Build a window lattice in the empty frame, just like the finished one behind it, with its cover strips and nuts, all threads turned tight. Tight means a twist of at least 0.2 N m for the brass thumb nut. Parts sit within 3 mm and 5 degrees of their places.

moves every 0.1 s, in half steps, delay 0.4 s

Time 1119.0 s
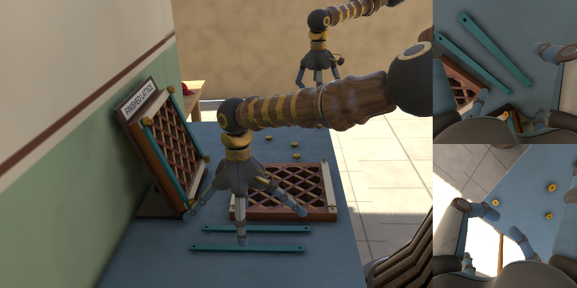C525 R589636646500600500401500516032t500474662i646500658m500526663r354500658e678554699 L503654467501600500492500400126t500578679i646500657m500432679r357500661e573549399

L503506500500494500500t500488500m500512496
L502508499500496500500t500488500m500512491
L502508499500496500500t500488500m500510490
L502508499500494500500t500488498m500511488
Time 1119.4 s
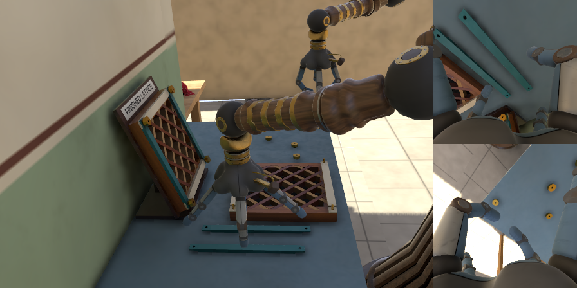C525 R589636646500600500401500516032t500474662i646500658m500526663r354500658e678554699 L503656467502600500497500400100t500567679i646500657m500447679r357500661e573551399

L502508499500494500500t500488493m500512492
L503508500502496499500t500489490m500510495
L503508500502496499500t500490488m500503498
L502508499500496500500t500488491m500503500
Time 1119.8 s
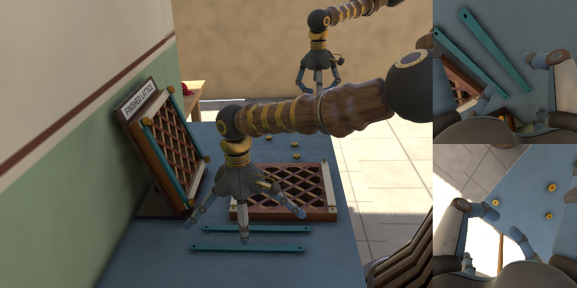C525 R589636646500600500401500516032t500474662i646500658m500526663r354500658e678554699 L503658467502600500501500400069t500551679i646500657m500462669r357500661e573552400

L502520499500496500500t500490495m500502500e494502508
L502534499t500493498e494512512
L500540500t500505503i499500501m500503498
L503540500t500508503i500500501m500501500
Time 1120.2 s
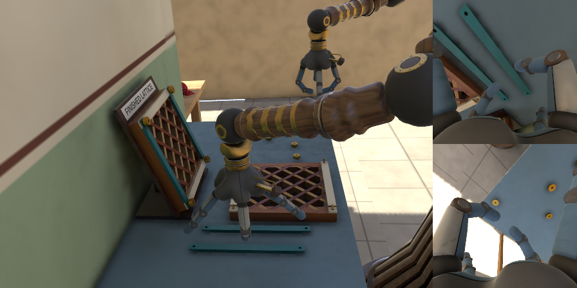C525 R589636646500600500401500516032t500474662i646500658m500526663r354500658e678554699 L503660467503600501504500400044t500536666i646500657m500471663r357500661e574554401

L503532500t500501499
L502524499498500501500t500493497
L502516499t500493497m500502499
L503510500t500498499i501500499m500499500
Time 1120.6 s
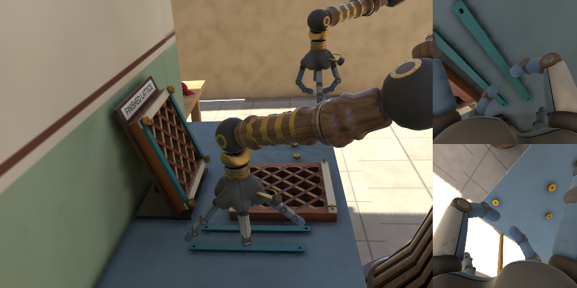C525 R589636646500600500401500516032t500474662i646500658m500526663r354500658e678554699 L503668467503600501506501400037t500531665i646500658m500474662r357500661e573558403

Lt500499500m500499500r496500496
L502500499
Lr495500496
hold
